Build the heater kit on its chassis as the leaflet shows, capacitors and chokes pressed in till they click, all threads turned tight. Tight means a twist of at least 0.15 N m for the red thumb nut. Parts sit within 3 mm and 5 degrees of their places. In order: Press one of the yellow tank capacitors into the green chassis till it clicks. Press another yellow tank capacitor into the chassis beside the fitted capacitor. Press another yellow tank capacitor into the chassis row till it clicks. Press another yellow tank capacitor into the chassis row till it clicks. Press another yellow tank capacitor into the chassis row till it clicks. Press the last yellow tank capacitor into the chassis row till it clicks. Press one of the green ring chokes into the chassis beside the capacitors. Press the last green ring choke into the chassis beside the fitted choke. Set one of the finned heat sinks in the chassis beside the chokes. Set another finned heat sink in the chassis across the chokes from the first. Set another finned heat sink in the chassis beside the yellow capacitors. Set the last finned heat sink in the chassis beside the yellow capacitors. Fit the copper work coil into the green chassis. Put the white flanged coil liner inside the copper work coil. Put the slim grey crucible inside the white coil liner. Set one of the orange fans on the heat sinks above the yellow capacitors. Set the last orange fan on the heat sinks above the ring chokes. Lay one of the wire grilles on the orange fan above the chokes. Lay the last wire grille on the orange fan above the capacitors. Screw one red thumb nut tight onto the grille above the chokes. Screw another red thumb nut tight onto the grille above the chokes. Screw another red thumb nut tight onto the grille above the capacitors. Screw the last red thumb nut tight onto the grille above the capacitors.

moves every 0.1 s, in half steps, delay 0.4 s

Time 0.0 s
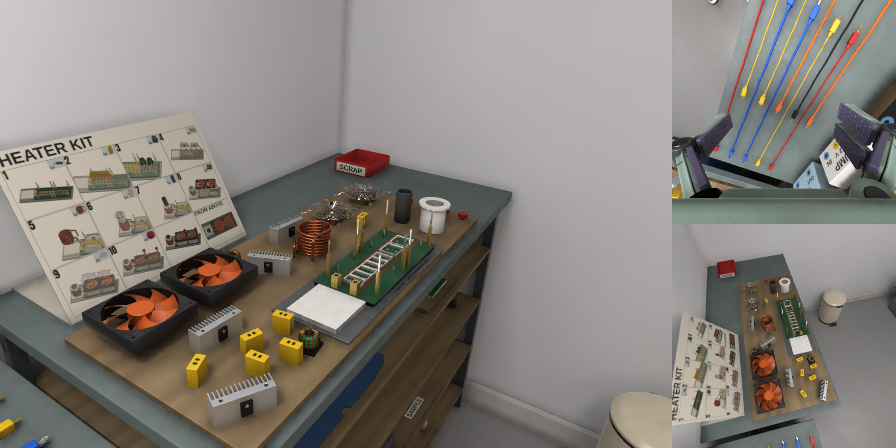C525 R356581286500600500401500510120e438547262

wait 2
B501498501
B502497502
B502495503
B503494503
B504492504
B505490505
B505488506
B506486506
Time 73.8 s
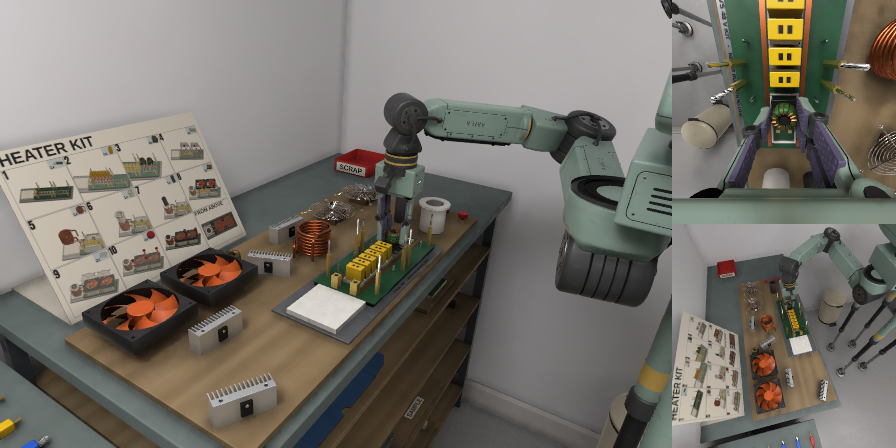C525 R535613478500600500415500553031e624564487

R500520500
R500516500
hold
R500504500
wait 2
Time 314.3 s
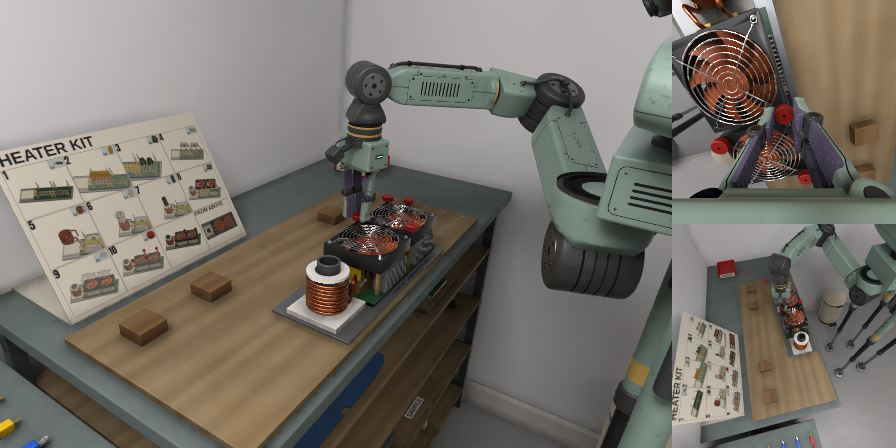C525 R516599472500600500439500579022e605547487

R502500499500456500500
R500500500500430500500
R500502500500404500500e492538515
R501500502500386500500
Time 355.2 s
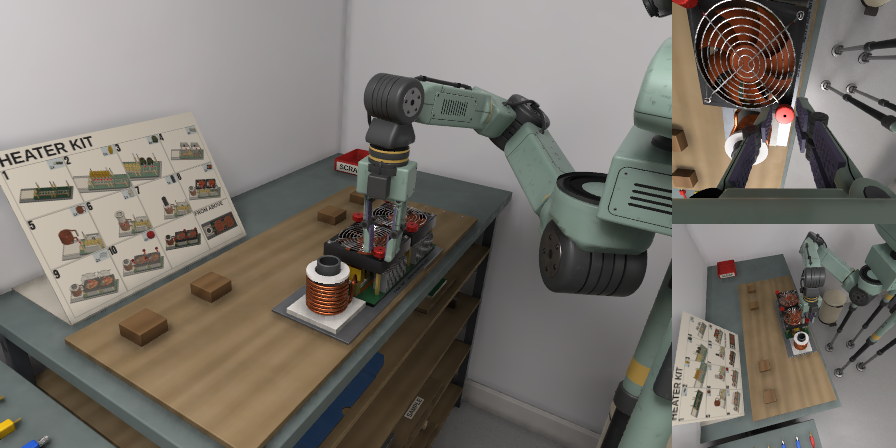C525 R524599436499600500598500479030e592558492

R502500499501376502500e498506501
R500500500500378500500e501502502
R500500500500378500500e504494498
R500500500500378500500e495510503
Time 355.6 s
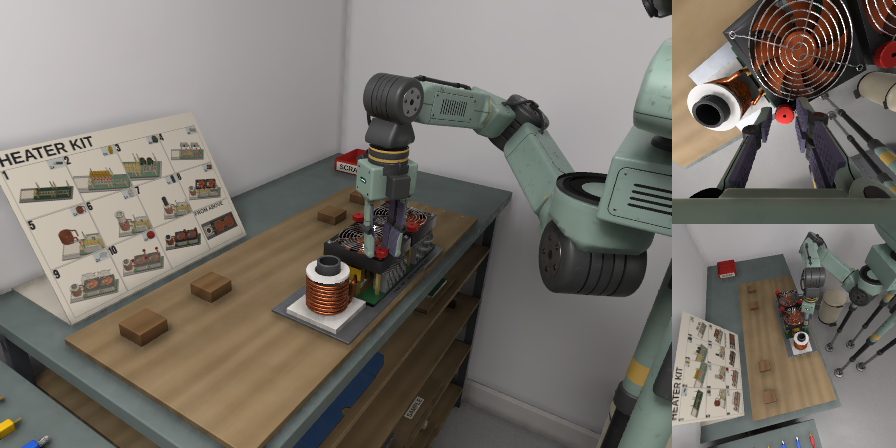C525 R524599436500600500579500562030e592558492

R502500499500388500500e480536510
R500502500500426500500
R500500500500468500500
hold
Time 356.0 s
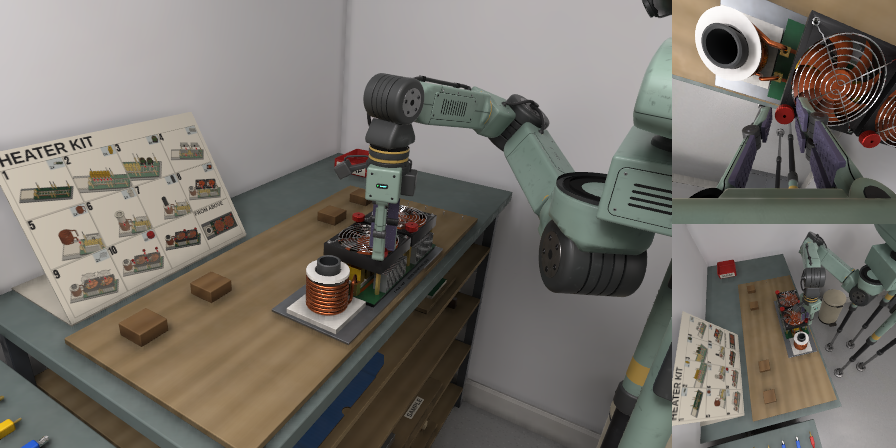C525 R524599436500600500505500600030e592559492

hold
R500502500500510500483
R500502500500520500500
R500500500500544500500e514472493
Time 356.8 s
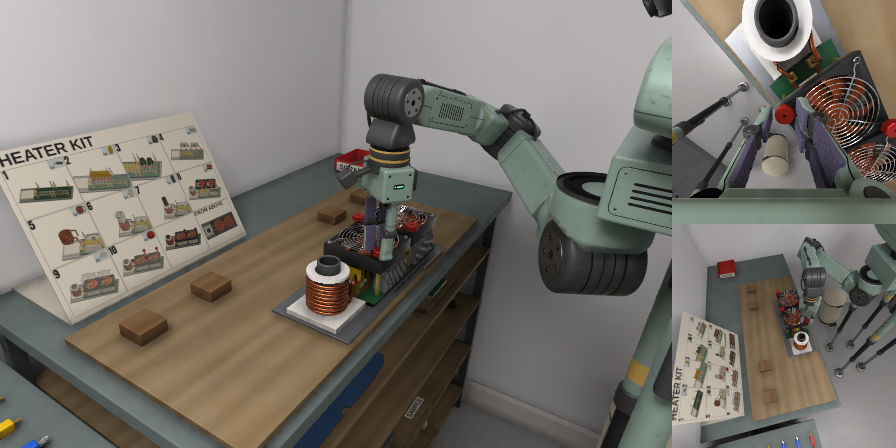C525 R524599436500600500470500595024e591562493

R499498498500622500500e512472488
R497498499500624500500e505484493
R497498499500624500500e502494499
R498498501500624500500e495506503
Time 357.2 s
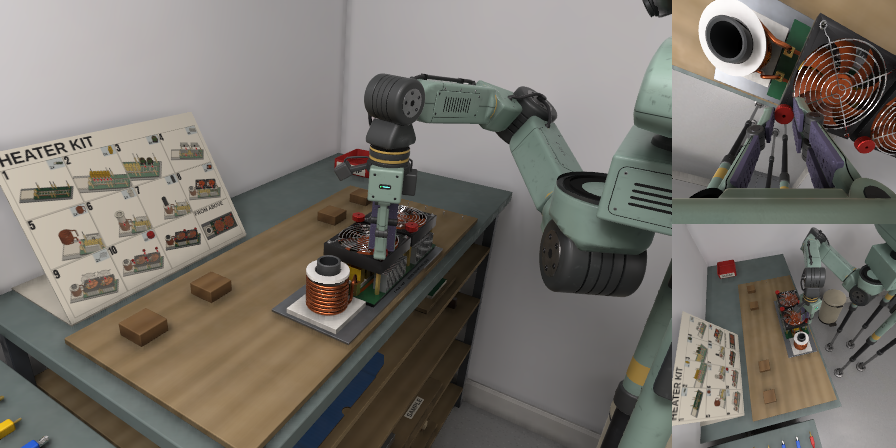C525 R524599436500600500537500593022e596551490

R498498501500622500500e498502501
R498498501498620501500e500502500
R498498501498622501500e500500500
R498498501498624501500e499504503
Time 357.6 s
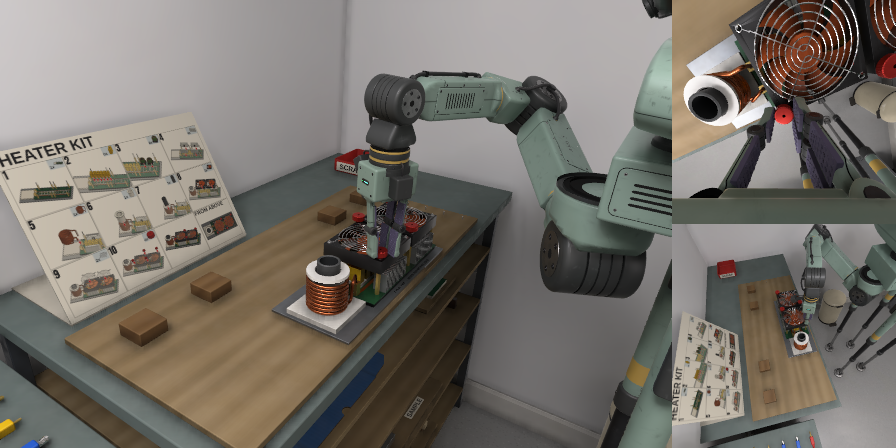C525 R524599436500600500595500531022e597550489

R498498501500622500500e502498499
R499498503500622500500e502498499
R499498503498622501500e500504500
R501498502498624501500e498506501
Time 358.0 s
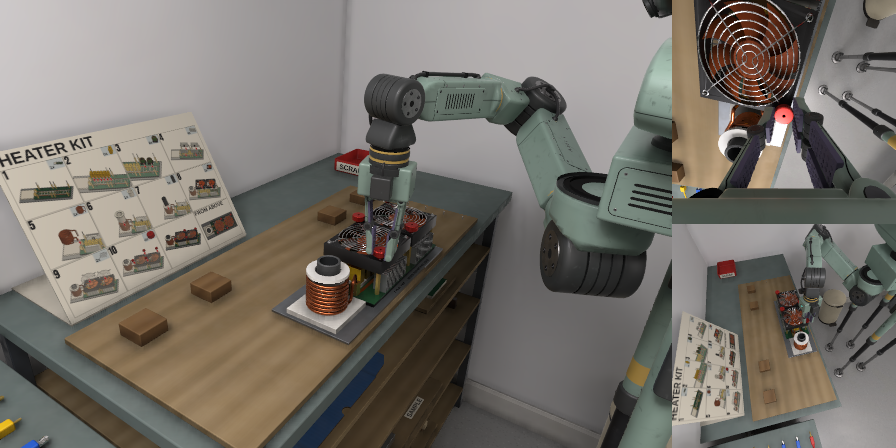C525 R524599436500600500586500449022e597549489

R501498502500620500500e504498500
R501498502500622500500e504496498
R501498502500624500500e503500501
R501498502498624501500e498506501
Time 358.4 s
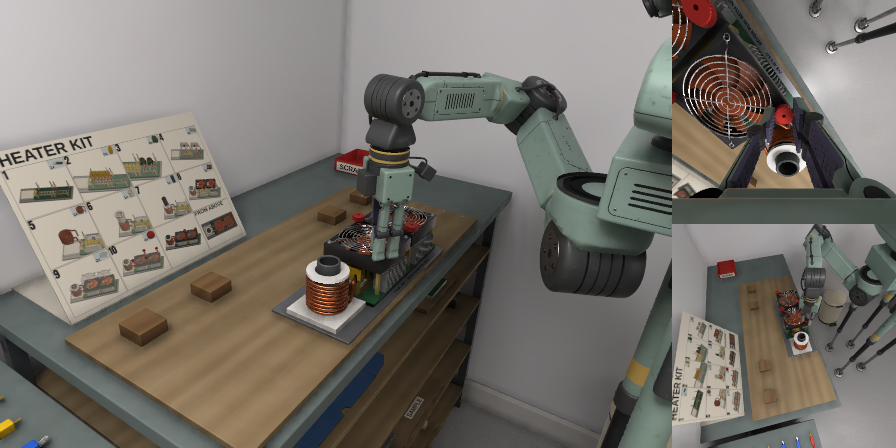C525 R524599436500600500516500401022e597549489

R501498502498626501500e499508503
R503498501498624501500e504498498
R502498499500622500500e504496498
R502498499500622500500e502498499
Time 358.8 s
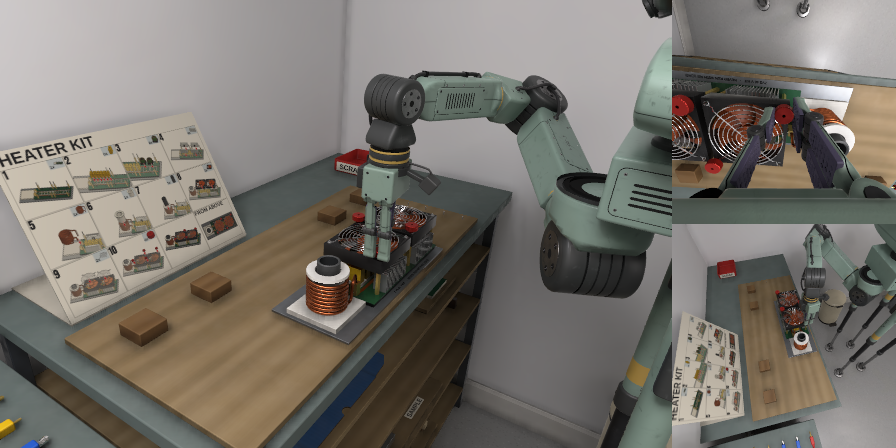C525 R524599436500600500436500423022e597549489

R502498499500618500500e506488495
R502498499500578500500
R502498499500534500500
hold
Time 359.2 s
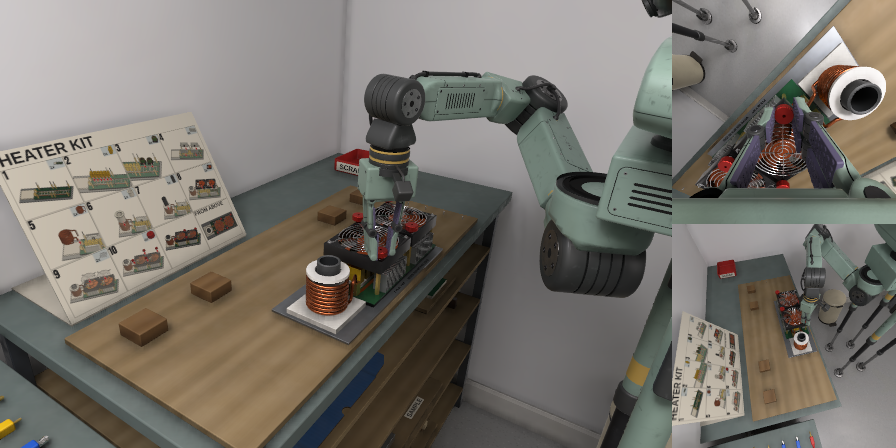C525 R524599436500600500400500498022e597549489

hold
R502498499500502500512
hold
hold
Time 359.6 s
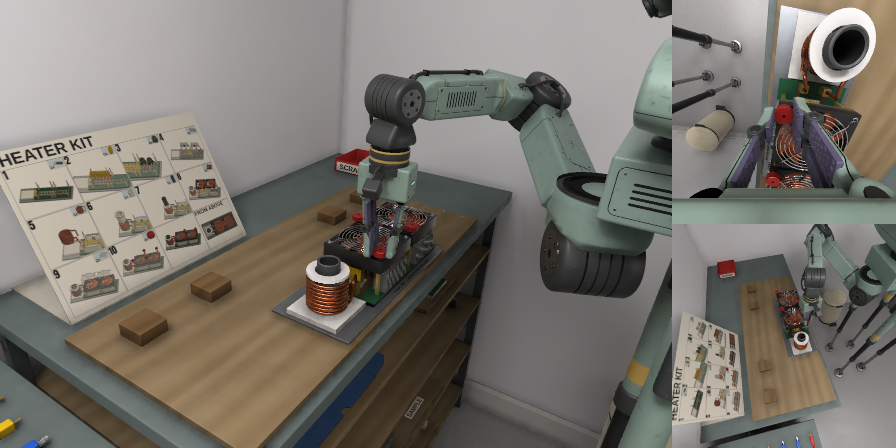C525 R524599436499600500409499541022e598547488

hold
hold
hold
R500482500
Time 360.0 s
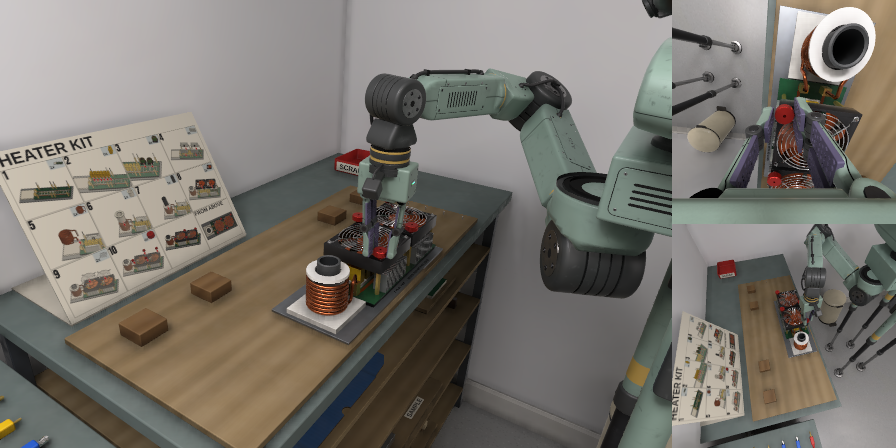C525 R524599436499600500409499542032e598547488

R500462500
R500438500
R500426500
R500432500
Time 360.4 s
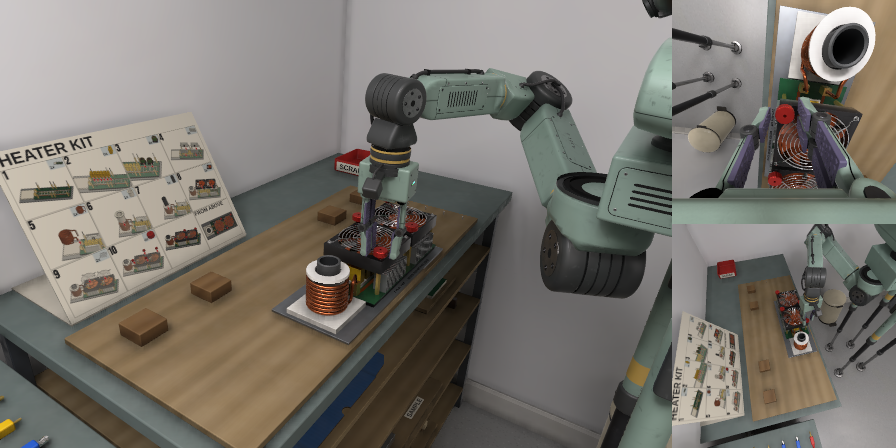C525 R524598436499600500409499542034e598546487

R500454500499500498500
R500478500
R500492500
hold
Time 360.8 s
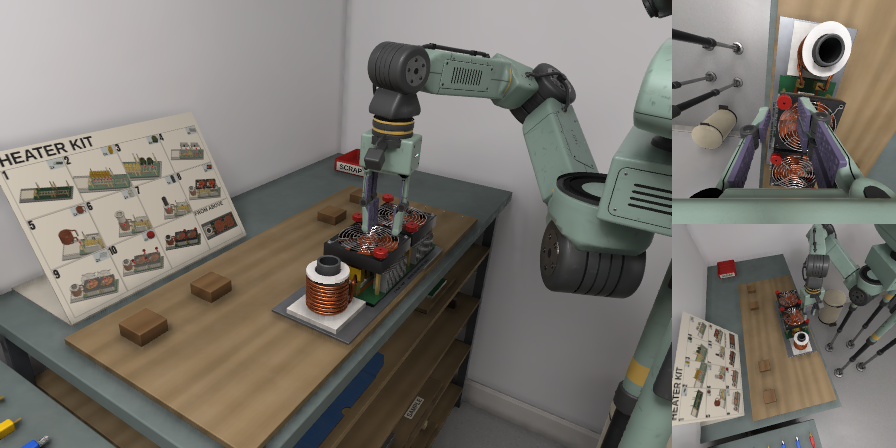C525 R524584436499600500409499542034e598542485

hold
hold
hold
hold
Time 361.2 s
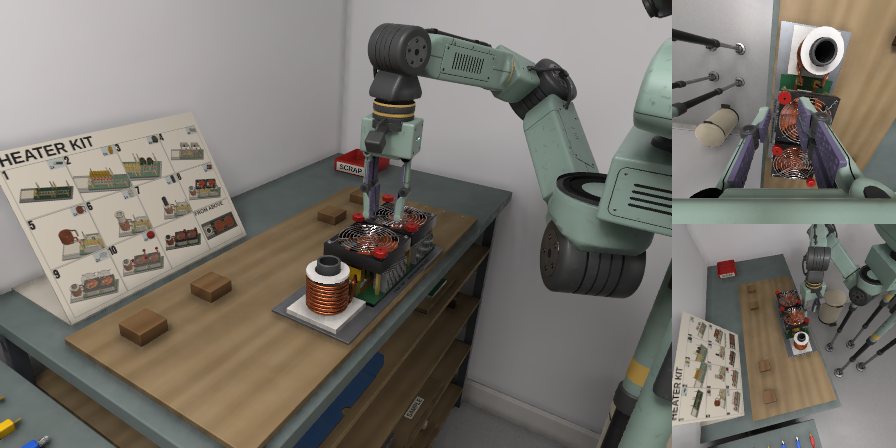C525 R524581436500600500409500542034e598541485

hold
hold
hold
hold
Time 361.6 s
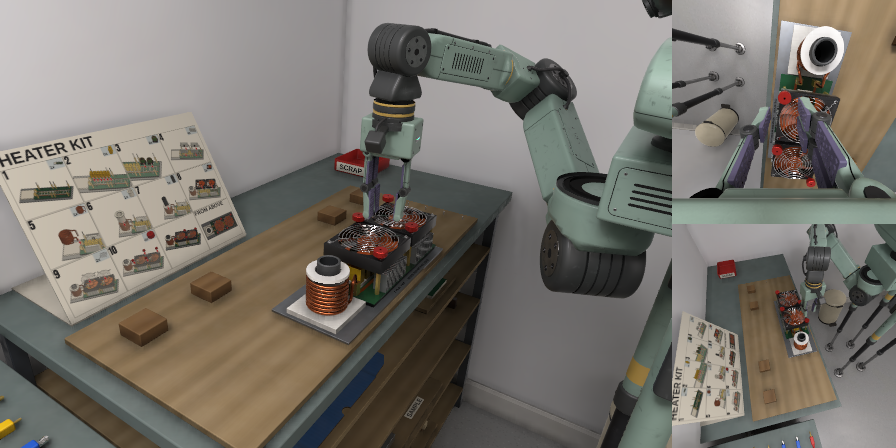C525 R524581436500600500409500542034e598541485

hold
hold
hold
hold
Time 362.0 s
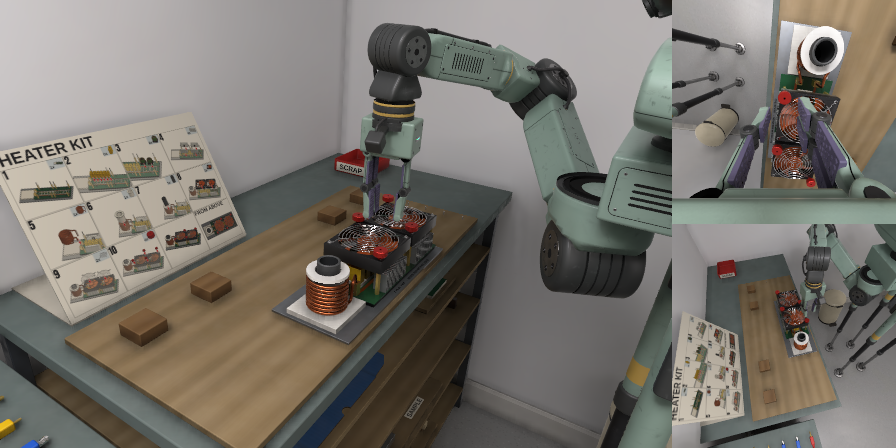C525 R524581436500600500409500542034e598541485

done
